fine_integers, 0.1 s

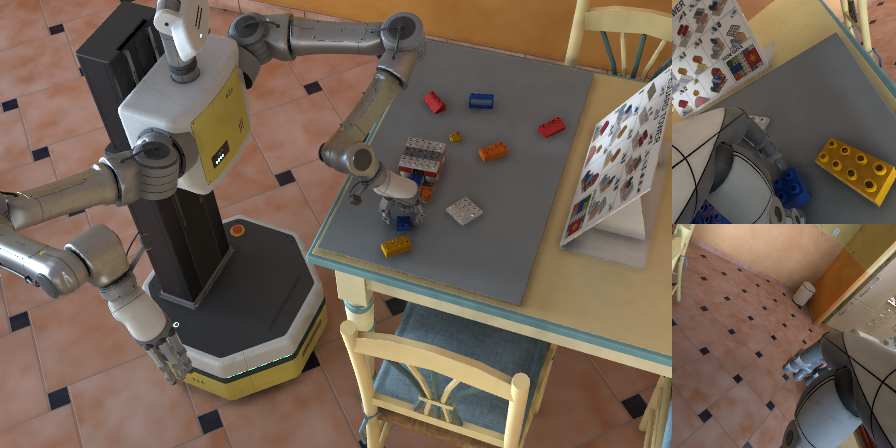R 371 -622 284, 0 0 -100, 90 -43 0, 104, tips 9 -10 133, 25 112 135, 7 113 135, -11 113 131. L 585 0 32, 0 1 -100, -93 -37 0, 27, tips 14 -21 134, 16 -81 136, 7 -47 80, -11 -44 71. Base. Camera 1070 -1174 1608, -31 55 -78, 91 41 -7
37064,-62151,28442,-26552,-16775,9,10370,877,-990,13309,2489,11225,13492,651,11268,13534,-1137,11308,13134,58471,36,3189,-25928,17641,116,2730,1369,-2084,13408,1636,-8135,13551,691,-4732,8005,-1066,-4364,7094,0,0,0

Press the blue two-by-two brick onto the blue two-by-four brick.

37083,-62147,28432,-26554,-16778,19,10370,878,-985,13311,2491,11221,13493,655,11266,13535,-1140,11305,13136,58482,17,3181,-25931,17644,109,2651,1400,-2325,13407,1634,-7936,13550,693,-4735,7988,-1063,-4378,7033,0,4,3
